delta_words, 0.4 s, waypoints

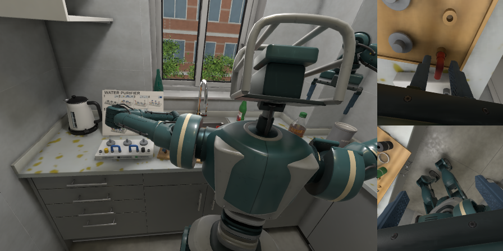R 521 226 603, 0 100 0, 74 0 -67, 110. L -94 635 830, -26 97 4, -14 0 -99, 31. Base. Camera 686, 3 50 87, 100 -7 0

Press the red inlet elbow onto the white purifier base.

R down 1 tipaway 0 L right 0 close 30 B500500500
